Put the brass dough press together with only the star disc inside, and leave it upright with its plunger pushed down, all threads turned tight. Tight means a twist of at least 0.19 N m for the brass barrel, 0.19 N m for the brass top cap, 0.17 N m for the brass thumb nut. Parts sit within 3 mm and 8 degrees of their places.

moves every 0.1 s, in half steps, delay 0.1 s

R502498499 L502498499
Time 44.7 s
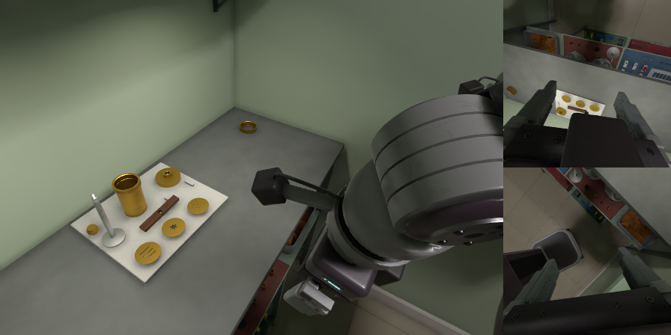C541 R595585352468595493463494593094e654485323 L521579296493595532444522421094e578484260

R502494499 L502492499
R502480499e500482500 L502480499e500482500
R502464499e500464500 L502464499e498464501
R502454499e500456500 L502454499e500456500
R502454499e502458499 L502454499e502458499
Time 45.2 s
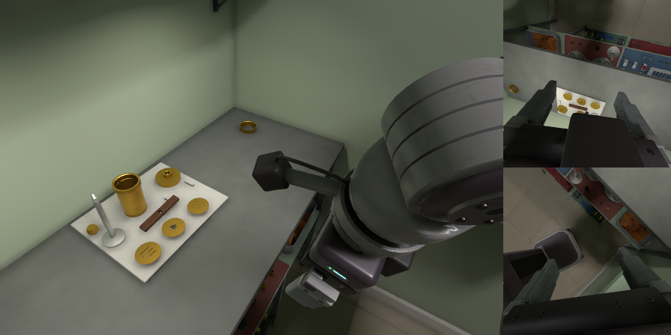C541 R595579352468595493463494593094e654481323 L521574296493595532444522421094e578480260

R502462499e497460503 L502462499e498460501
R500476500e495470504 L500476500e494470502
R500492500
hold
hold
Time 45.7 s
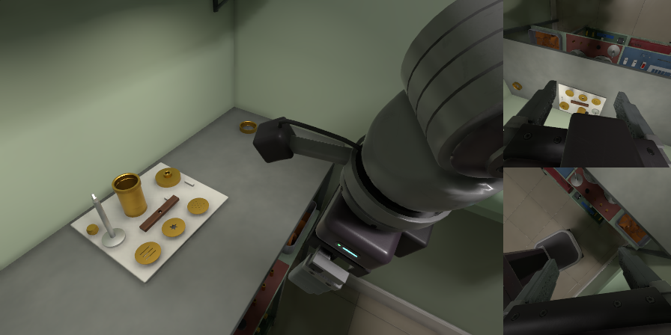C541 R595573352468595493463494593094e654472323 L520567296493595532444523420094e577471260

hold
hold
B503500501
B512501505
L501500502 B525502511
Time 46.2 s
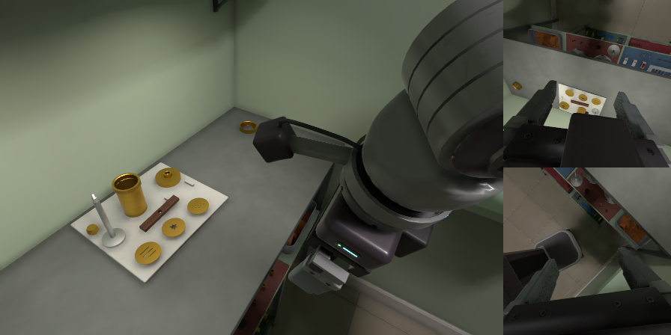C541 R595572352468595493463494593094e654472323 L520567296493595532444523420094e577471261

B537503517
B547504522
B555506525
B560506527
B562506528
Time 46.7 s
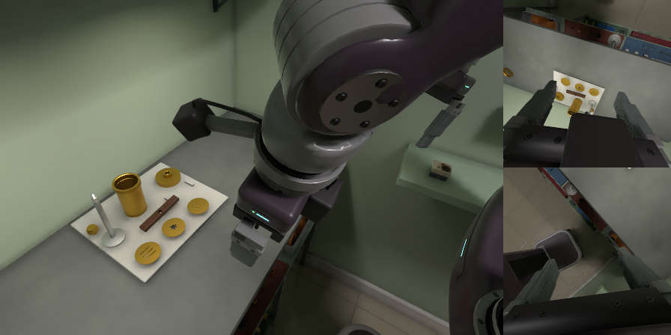C541 R571572366469595491456494590094e635472340 L501567304491595531450522416094e563471272

B561506528
B557506526
B550505523
B541504519
B529502513
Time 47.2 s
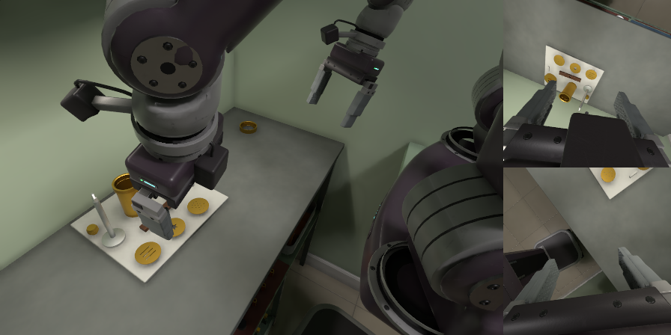C541 R540573381470595488447495585094e606472361 L476568313488595530459522412094e541471287

B516501507
hold
hold
hold
hold
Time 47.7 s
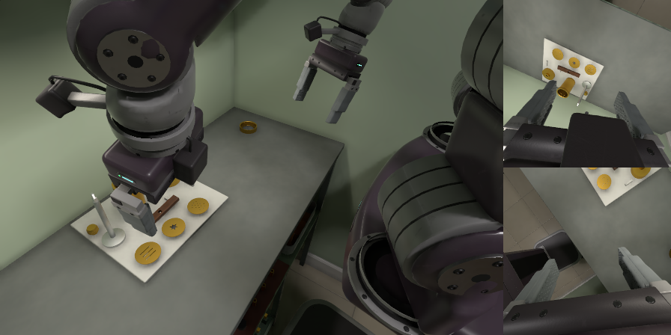C541 R535572383470595487446494584094e599472366 L473567313487595530460523411094e536471290

hold
hold
hold
hold
R496506518506492500500 L495510498491524510483
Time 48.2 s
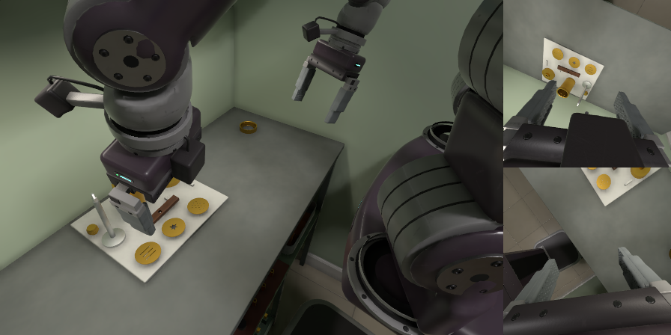C541 R535572383470595487446494584094e598472366 L472567314487595530460522411094e535471290

R483516542515482501500 L482524498481550517500
R471528568525472500500 L472538499474570522500
R462536585531464498500 L469544502471582525500
R460540597535458496500 L468546507469590526500
R464544602537454496500 L470544511469592526500
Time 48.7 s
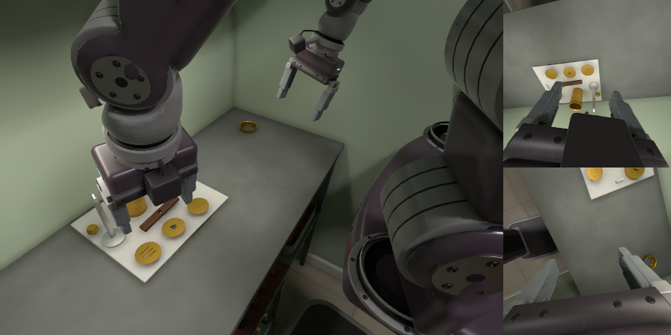C541 R528579399473596499427481566094e588475372 L466576313483597518416495447077e527473292

R466546603534452494500 L472544516470592523500
R466548603533450492500 L476548521470594523500
R463552600531450491500 L480550533474594522500
R464556596527448493500 L485550541477594519500
R463560594525446493500 L488554549479594518500
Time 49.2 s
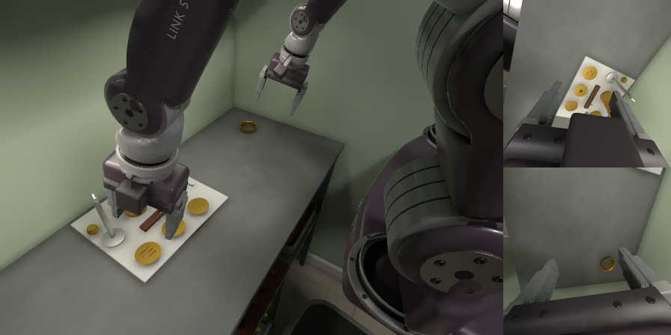C541 R517593426477596515405474519094e571486387 L459590320474596510410473535077e515479299

R464562589523446494500 L493556553481594517500
R467566588523448492500 L498560556481594517500
R471568587523448492500 L499562558481592517500
R476570587523448492500 L504564558479592520500
R479570586523450492500 L507568557479592520500e465554546
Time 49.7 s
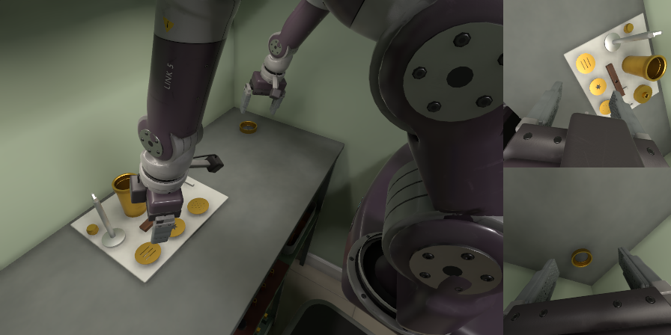C541 R508611451476595522407484466094e559505404 L456607335470594515477477595077e503489310

R486568579521454493500 L509570556478590523500e466558552
R489562570518460491500 L510568554480586522500e468560554
R493546553515470495500 L511554543485568518500
R497530535511480496500 L510538528490548514500
R499512515 L507518513494526508500
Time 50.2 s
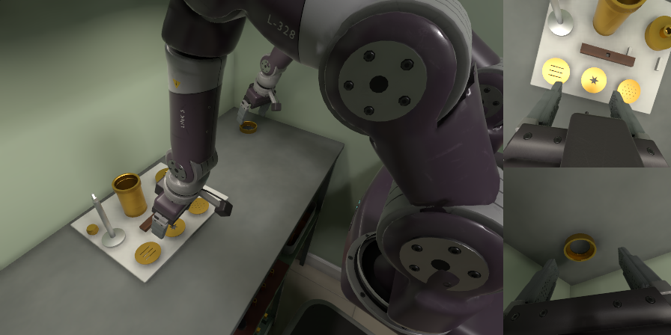C541 R504628469474593526425498433094e554526415 L458624348467592522551497586077e495504322

hold
R502496499
hold
hold
hold
hold
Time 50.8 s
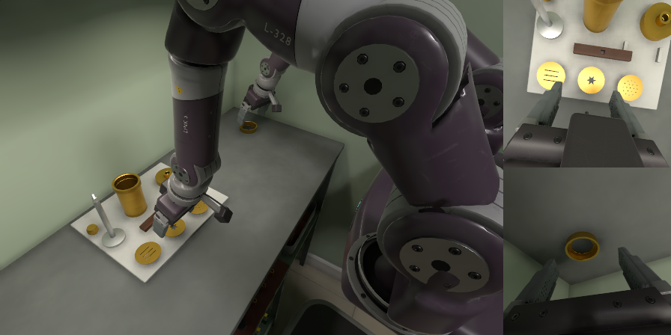C541 R504629471474593528427500432094e554529416 L459626350466591523557500582077e494506324

R501496497 L501496497
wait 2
R502498499
hold
R498506507 L498504505500502500495
R493522522 L493516515
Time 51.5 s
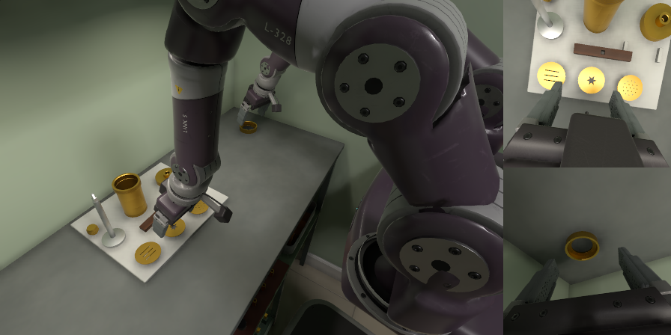C541 R504629471474593528427500432094e554529416 L459626349466591523557500582077e494506324

R491536529 L487526524500502500500
R493542522 L484532527500504500500
R496540512 L486532520
R499536503 L493530509
R501524497503500501460 L499526503
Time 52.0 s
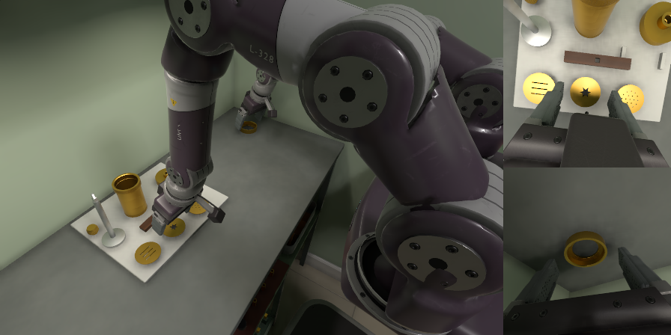C541 R502638476475593527427500432094e553541419 L455633355467592524559500581072e491514328

R501510497503500501460 L502524499
R502500499501500502460 L502518499
R502498499500500500490
R502498499500500500490
R501498497500500500490
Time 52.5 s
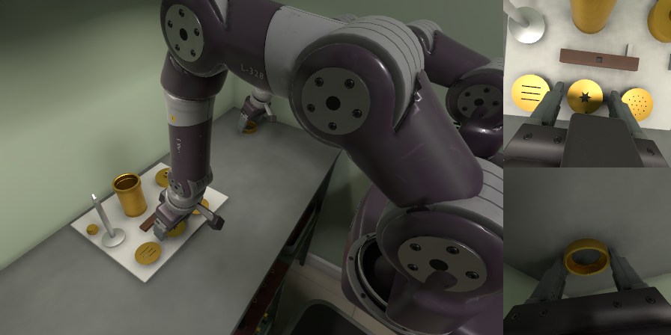C541 R502642476474592528427500432067e553544420 L455639356467591524559500581072e489519330

L501498497500500500460
L501498497500500500460
L502498499500500500460
L502498499500500500490
L501498497501500502490
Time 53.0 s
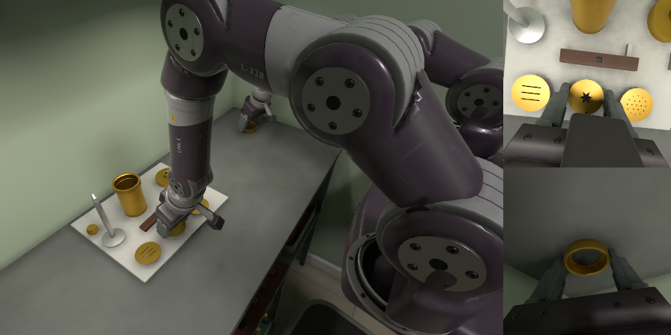C541 R502642476474592528427500432067e553544420 L455639356467591524559500581055e489519330

L501498497501500502490
hold
hold
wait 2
R502480489
R503462473500496500500
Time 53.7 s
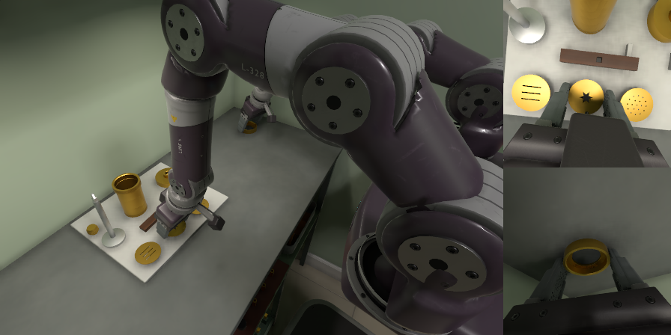C541 R502642476474593528427500432067e553544420 L455639356467591524559500581055e489519330

R506458439502488499500
R508466404501484497500
R510474384499480498500
R510482378499478498500
R509490376499478498500
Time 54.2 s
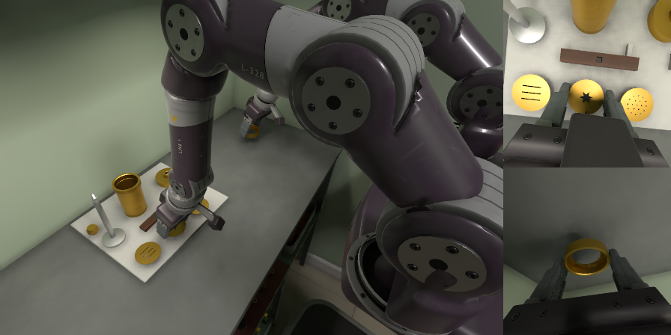C541 R504633454471592526436501423067e552526412 L455639355467591524559500581055e489519330

R509492376499478498500
R509494374499478498500
R508496372499476498500
R507498370497476499500
R507502370496476501500
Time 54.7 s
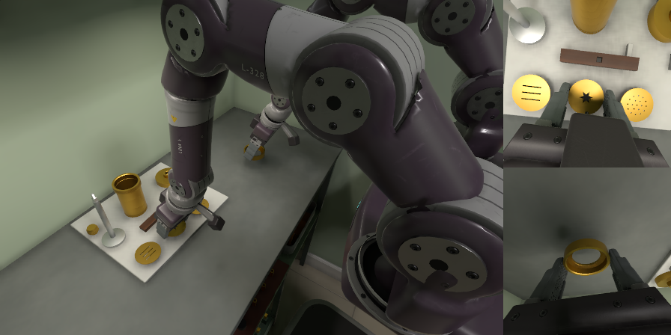C541 R506632421468592520454503411067e549516396 L455639356467591524559500581055e489519330

R508510372496476501500
R510518378496476501500
R508528397498480501500
R506532421498484501500
R505530454499490503500
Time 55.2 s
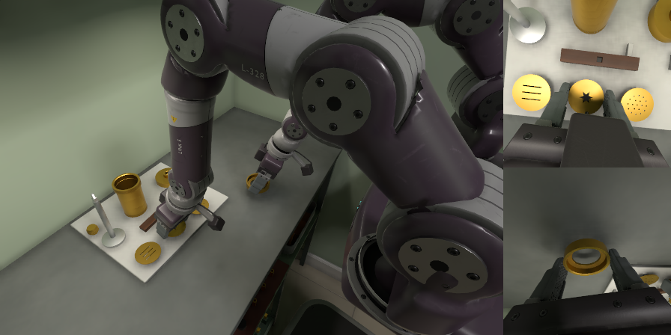C541 R507637391464593512472501404067e544515380 L455639355467591524559500581055e489519330

R503524480499494503525
R502512493
R503504497
hold
hold
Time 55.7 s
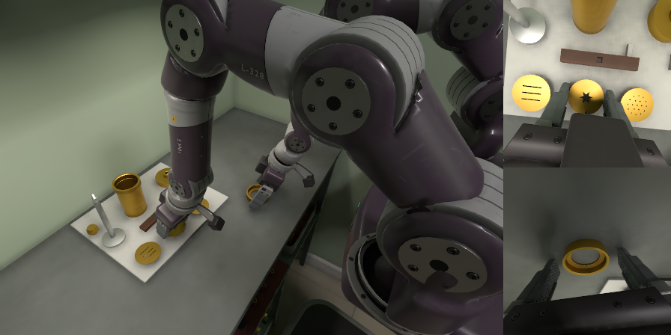C541 R508642386463592510476500403092e541520377 L455639355467591524559500581055e489519330

hold
R501474502498502501500
R501448508497508503500 L503496501
R497432533493532515500 L508480504499502498500
R492428560485558529500 L516464509499506496500
R496438572473574539500 L542460523494512494500
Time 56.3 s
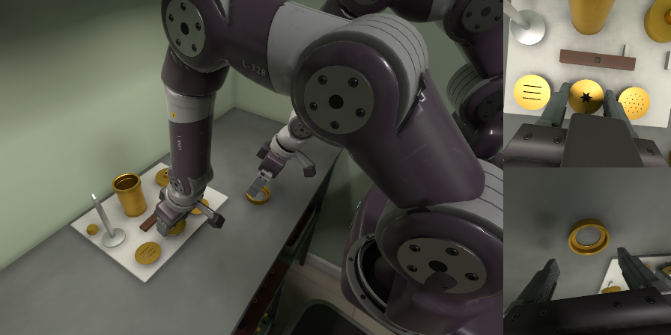C541 R507630391457589512460493409092e546513378 L455636356468592524560500580055e490518330

R504450571464580542500 L568462542490520489500
R513464555451580543500 L587468554486526486500
R517476536441576542500 L595476558484530484500
R521486518429572540500 L601482558484530484500
R525496504422568538500 L602486561484530484500
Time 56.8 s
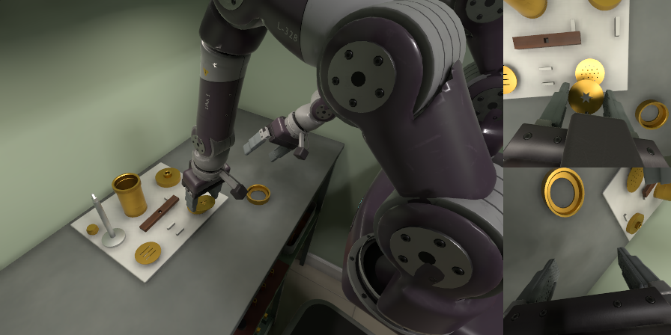C541 R509620405436575515424442470092e555508389 L475628368483597519576500565055e501509336

R531506491416562534500 L602488561482530485500
R534514482411558531500 L600490560482530485500
R536520470406552529500 L591496555483528489500
R535524460401548526500 L580500546484526491500
R536526451396542524500 L560502532489520493500
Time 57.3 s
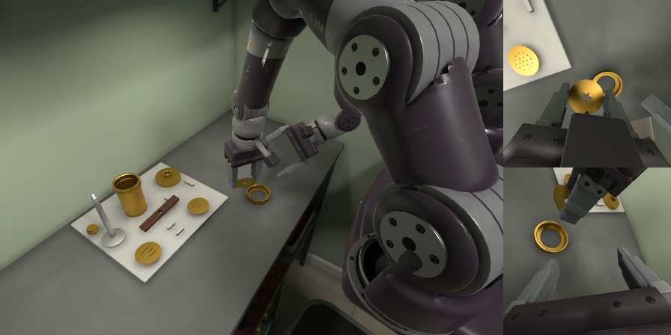C541 R517623401420560498453438563092e559518404 L501626384497600505590501543055e516508347

R536526445397534521500 L540504522494512496500
R531522451415524517500 L520504510497506497500
R522516460436514512500
R513506476464506506500
R505500490
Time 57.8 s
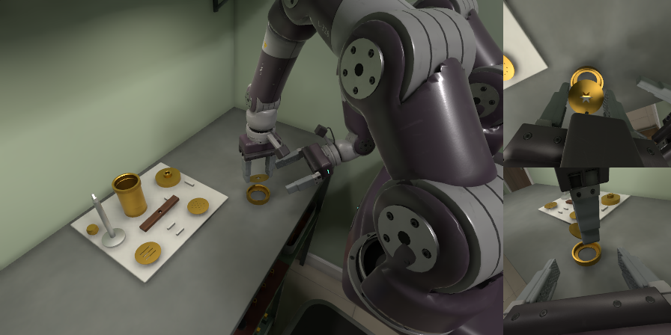C541 R525629390410538481479499598092e564541418 L509627388500600500594500535055e521511352

hold
hold
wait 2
R499500496
hold
hold
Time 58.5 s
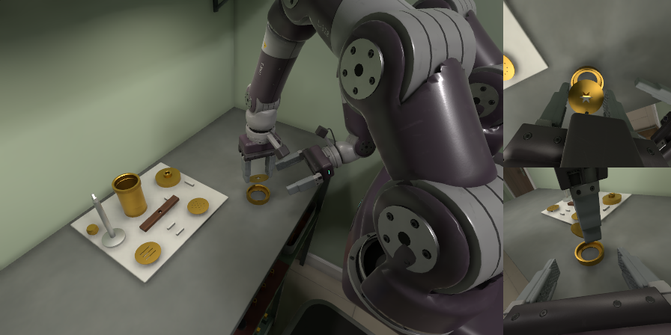C541 R525629389410538480479501598092e564543419 L508627388500600500594500535055e521511352

hold
L502514499
L502530499
L502536499
L502532499
R501498497 L501526497
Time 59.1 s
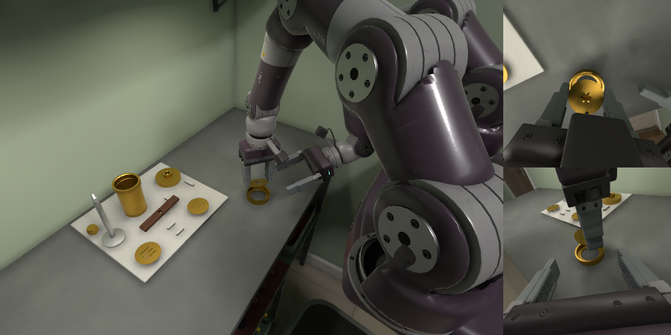C541 R525629389410538480479501598092e564543419 L509633388500600500594500535055e521516354

L501520497
L501516497
L501514497500500500512
L499508498
L499502498
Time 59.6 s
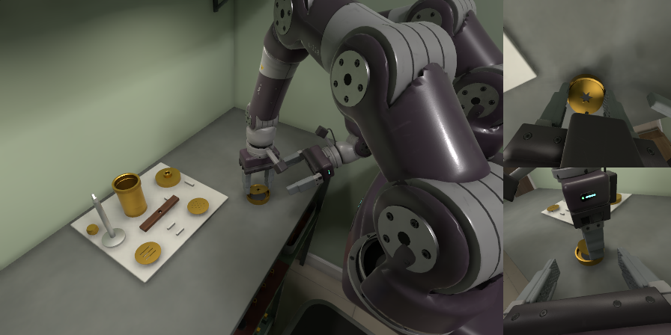C541 R525629389410538480479501598092e564543419 L509639388500600500594500535066e520520356

hold
hold
hold
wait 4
L494478496503498501500
L482458491503496501521
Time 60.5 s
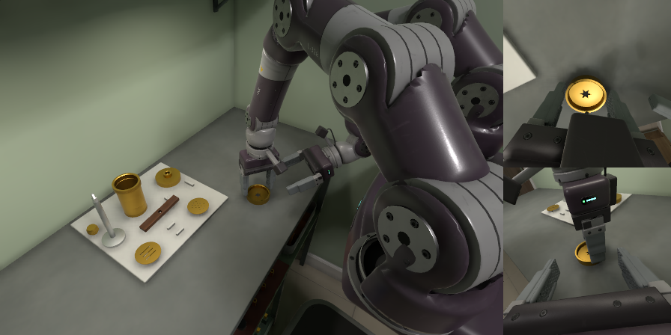C541 R525629389410538480479501598092e564543419 L509639388500600500593500535067e520521356

L455448482505490502500
L426446475510482505500
L405450470513478506500
R497500497 L394454465511476507500
R483510495 L392458464512474509500
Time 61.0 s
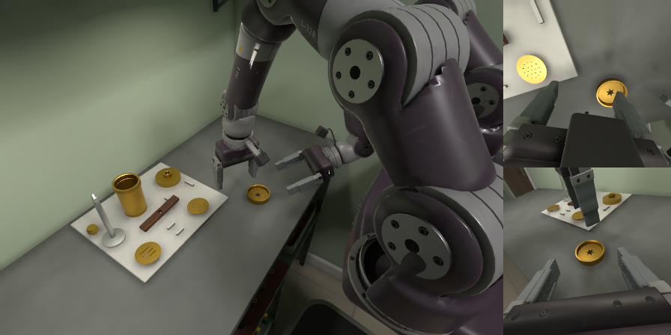C541 R525629389409538480479501598092e564543419 L491625383496600508587499549088e513510347

R469522492 L392460464510474511500
R456532490 L390462465510474511500
R449534488 L388464465510474511500
R456526490503502501500 L387462463510472511500
R468518492 L389462463510472511500
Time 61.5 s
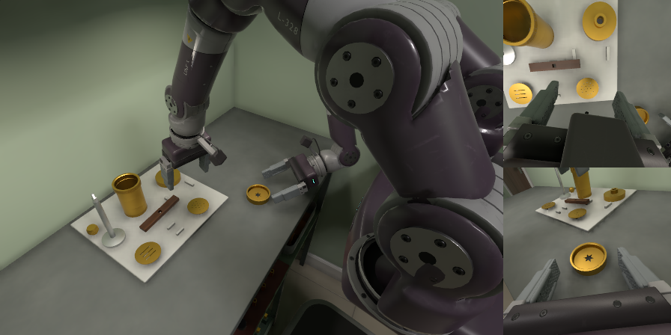C541 R514636387409537480479501598092e555548412 L460615374485597516573500568088e501505334

R474510492 L397464466510476511500
R476506493 L406468469508478512500
R476506493 L427476475505482509500
R479506495500500500460 L454484482503488508500
R488502496500500500460 L476490492
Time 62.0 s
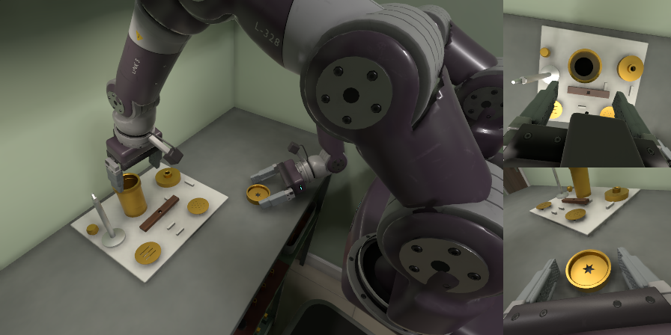C541 R506640386409537481479500598091e549551405 L436607366474594520558499582088e493505326

R499498498500500500460
R504498499500500500490
R503498501500500500490
R502498499500500500490
hold
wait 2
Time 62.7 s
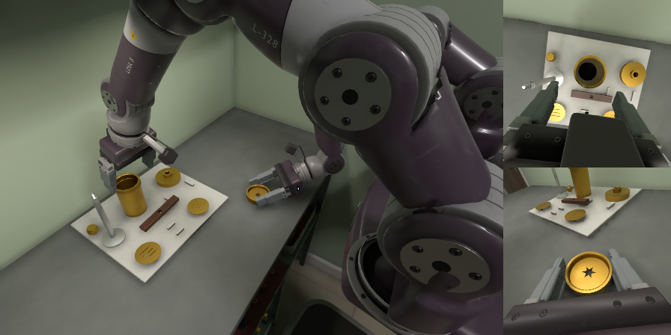C541 R505640385409537481479500598067e547551404 L434607366472594519557500582088e493505325

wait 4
R504498501 L504496501
hold
hold
hold
L492512507
L480524516502500499500
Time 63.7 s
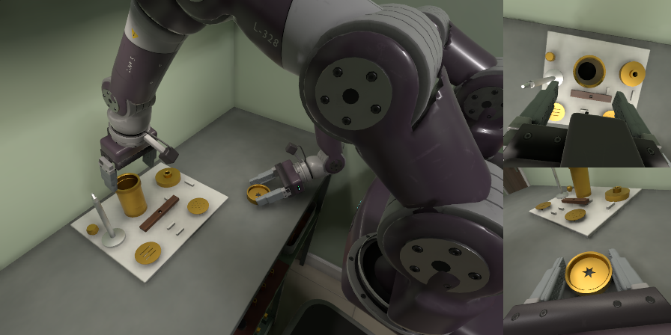C541 R506640386409537481479500598067e548551405 L434607366472594519557500582088e493505325

L474536522
L472542523500500500500
L479538518
L487532511
R502498499 L496528506
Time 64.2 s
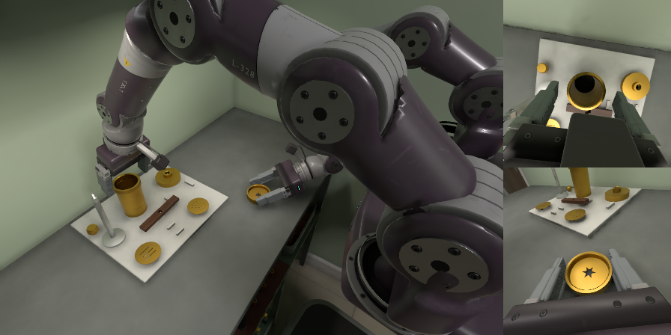C541 R506640386409537481479500598067e548551405 L428616371472594519557500582088e487517329

L501524502
L502512499
hold
hold
L502498499500500500460
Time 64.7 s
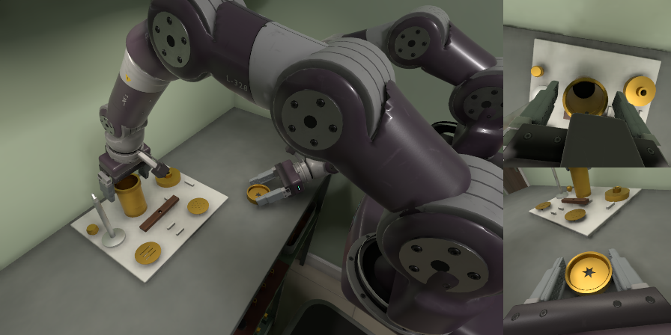C541 R506640386409537481479500598067e548551405 L427621372472594520557500582088e486521330

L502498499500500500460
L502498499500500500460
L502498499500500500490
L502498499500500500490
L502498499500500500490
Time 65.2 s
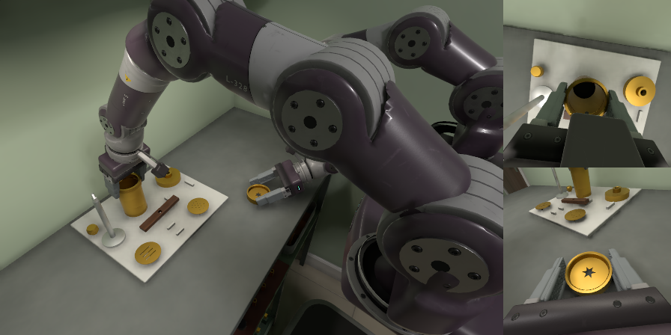C541 R506640386409537481479500598067e548551405 L427621372472594520557499582062e486521330

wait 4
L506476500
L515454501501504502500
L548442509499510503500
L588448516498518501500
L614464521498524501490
